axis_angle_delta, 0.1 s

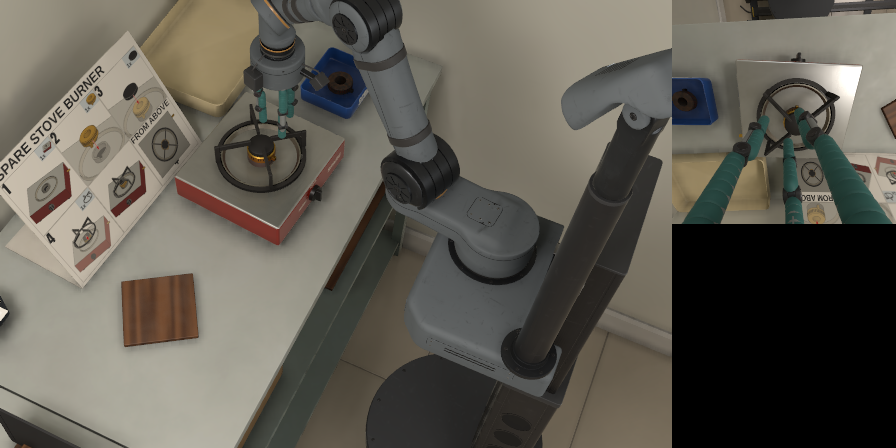R 544 -143 184, 0 0 -100, -63 77 0, 47. Base. Camera 4 914 1608, 20 -52 -83, -91 -41 4

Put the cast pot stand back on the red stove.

position: 0.0 0.0 3.5; rotation: 0.28 0.96 0.00 0.6; gripper: 8.7
